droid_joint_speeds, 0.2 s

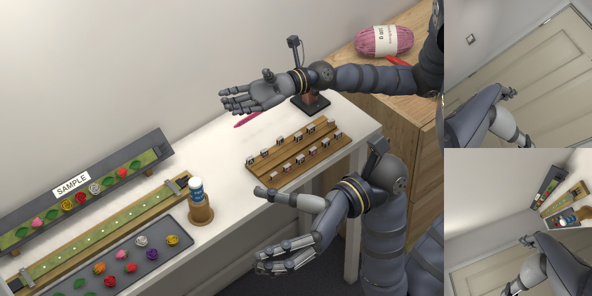R joints -1 22 -8 120 -113 15 -70, 541 -155 372, 43 60 67, 84 1 -54, 96, tips 15 -12 123, 21 106 124, 4 106 125, -13 107 122, -28 104 102. L joints 42 26 10 137 -11 -95 107, 500 419 610, 100 -1 8, -1 -100 6, 96, tips 15 12 123, 21 -106 124, 4 -106 125, -13 -107 122, -28 -104 102. Torso joints 808. Base. Camera 467 1083 1486, 8 -68 -73, -100 -2 -9

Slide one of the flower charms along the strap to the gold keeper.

[-0.34, -0.05, 0.03, 0.12, 0.35, -0.49, 1.19, 0.00, 0.000, 0.000, 0.000, 0.000, 0.000, 0.000, 0.000, 0.000, 0.000, 0.000, 0.000, 0.000, 0.000, 0.000, 0.000, 0.02, 0.00, -0.01, -0.01, 0.00, -0.01, 0.00, 0.00, 0.000, 0.000, 0.000, 0.000, 0.000, 0.000, 0.000, 0.000, 0.000, 0.000, 0.000, 0.000, 0.000, 0.000, 0.000, -0.005, 0.000, 0.000, 0.00]
